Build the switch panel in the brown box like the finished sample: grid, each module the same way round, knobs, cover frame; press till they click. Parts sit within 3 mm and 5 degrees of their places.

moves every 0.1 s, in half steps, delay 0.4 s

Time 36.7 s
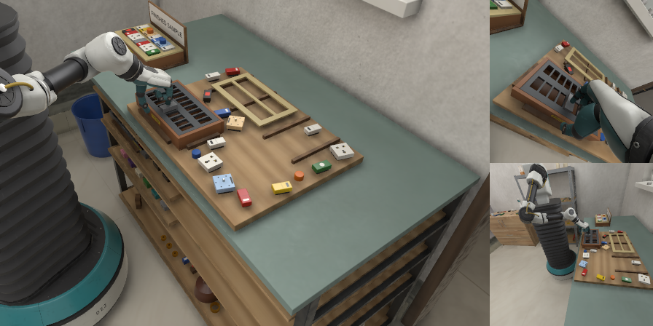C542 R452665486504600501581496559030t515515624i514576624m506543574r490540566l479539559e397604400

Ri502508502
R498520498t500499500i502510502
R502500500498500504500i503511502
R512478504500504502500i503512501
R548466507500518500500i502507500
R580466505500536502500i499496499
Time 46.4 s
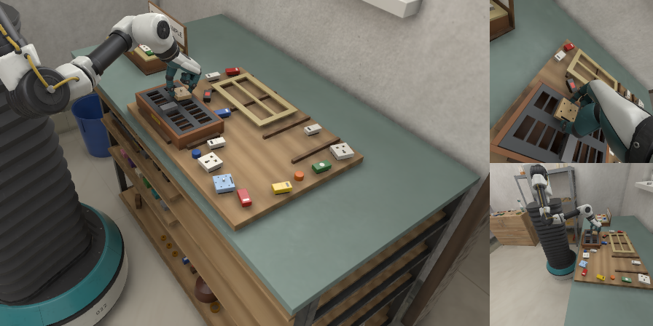C542 R466666506487599493582515556025t516519624i516573625m506545563r490543556l478542551e403622432

hold
Rt499499500i499501500m500499505r500499502l500500502
Rt499500500i499501500m500499506r500498506l501498505
R500488504m500500506r500499504l500499503
R502470506502500496500t499501500m500500506r501497504l501498505
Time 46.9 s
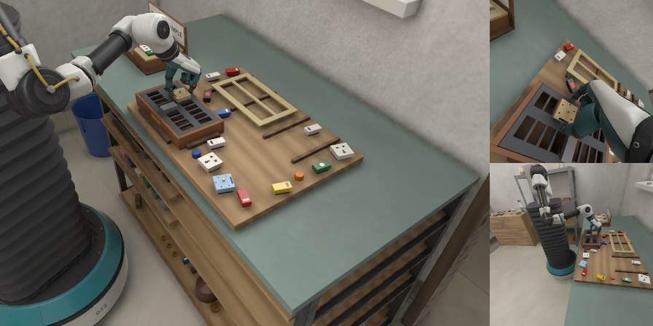C542 R466666506487599493582515556031t517515624i516577626m506545563r490543556l478542551e403622432

R512466512506500490500m500499505r500498504
R526482522512500482500m500499504
R528498524514500482500r500500502l500500502
R514508514508500490500m500500501r500501502
R502514504
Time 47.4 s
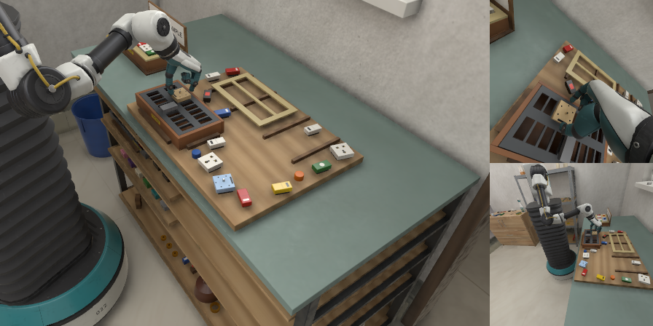C542 R466663506488599494582513556032t516514624i515579626m506544570r490541561l478540555e404622431

R498520502
R498520500
R498518498500502500500
hold
hold
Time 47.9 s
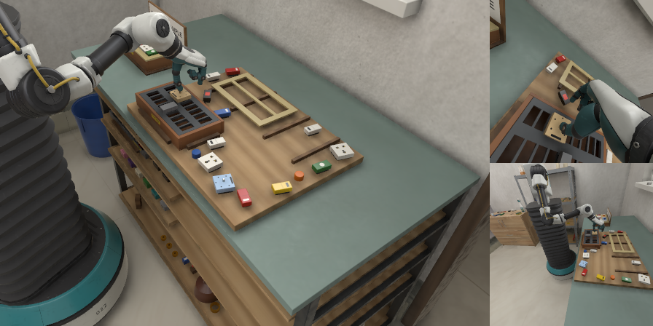C542 R472663510499600501582500557032t515514624i515579626m506543574r490540565l479539559e403623433

R506492518t501499501i499503500
R515472544500504500500t501499501
R531470588500508498500i500502500
R542484619498510496500
R544494631498510498500
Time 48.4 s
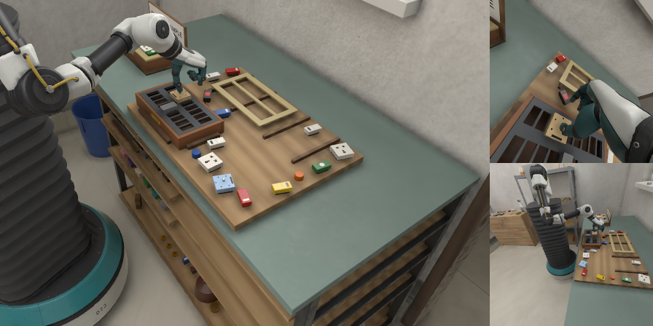C542 R472663510499600501583500556033t514514624i515579626m506543574r490540566l479539559e402623433

R540500617500510498500
R533512589500508498500
R521524558500506498500
R510528528
R502526510
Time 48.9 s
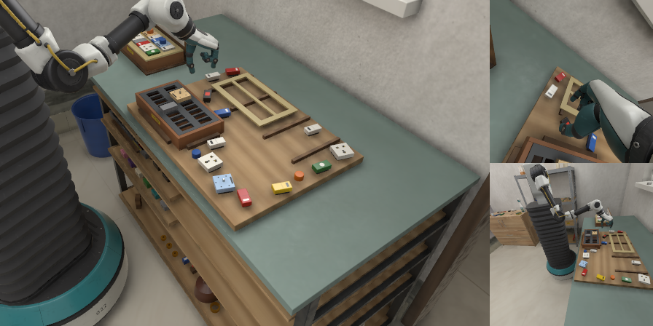C542 R481660533499600500586501551035t515512625i515581626m506543574r490540566l479539559e404625465

R500522502
R498516500
R498510500
R498506500
hold
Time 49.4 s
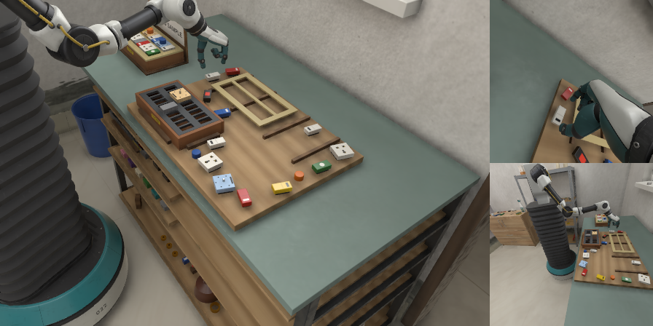C542 R486666548499600500588501547035t515512625i515581626m506543574r490540566l479539559e405620483

R496496498
R496496498
hold
hold
hold
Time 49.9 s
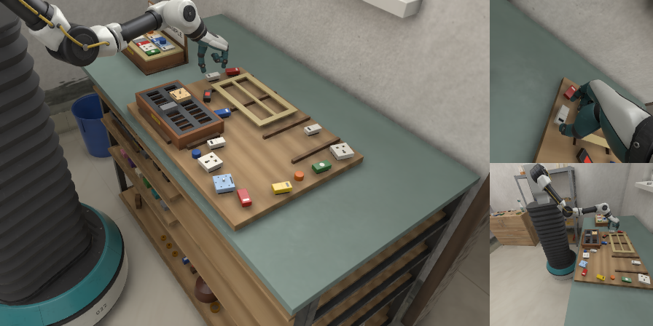C542 R486670548500600500588500547035t515512625i515581626m506543574r490540566l479539559e405620483

hold
R496494498
hold
R498496498
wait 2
R496508498
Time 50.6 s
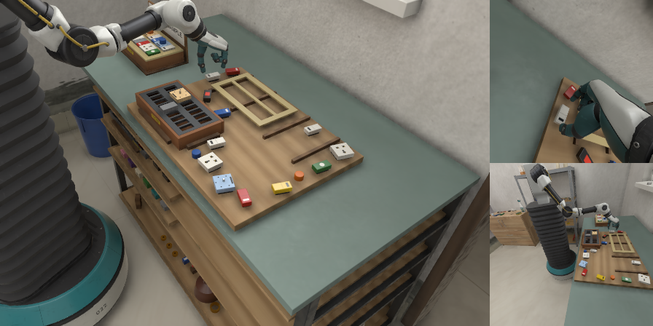C542 R486669548500600500588500547035t515512625i515581626m506543574r490540566l479539559e405620483

R494520498
R494526498
R496520500
R498512500
R498508500
hold
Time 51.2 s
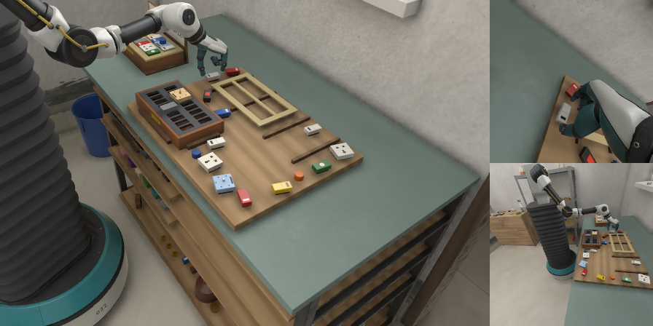C542 R486673548500600500588500547035t515512625i515581626m506543574r490540566l479539559e405621483

hold
hold
Rt500505500i500495500
hold
Ri500495500
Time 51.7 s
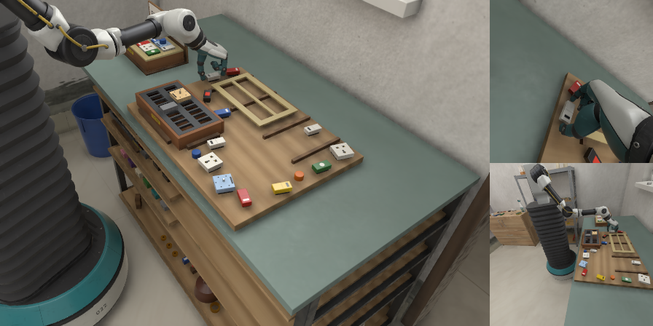C542 R486676548500600500588500547035t515512625i515581626m506543574r490540566l479539559e405621483

Rt500505500i500495500
Ri500494500
Rt500500499i500498499
Rt500508498i501492498m500500499r500500499l500500499
Rt501516497i502485497m500500497r500500497l500500497
Rt501521496i502481496l501500497
Ri502481496m500500497r500500497
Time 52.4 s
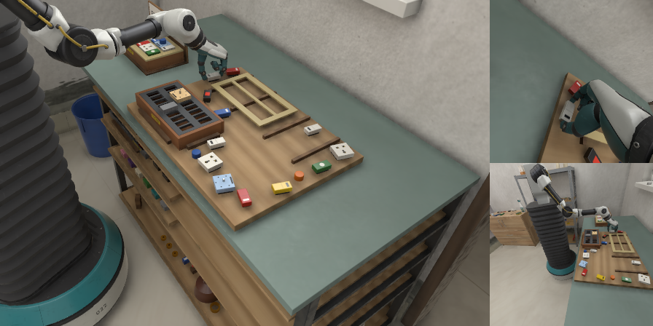C542 R486676548500600500588500547027t515517625i515575626m506543574r490540566l479539559e404621483

R498484500t502521495i502480495m500500497r500500497l501501498
R498462500m500500497l501501498
R492438492500498502500m500500497r500500497l500500498
R480422478502496506500m500500497l500500498
R461428459504494510500m500500497r500501497l500500498
R441454439504490512500
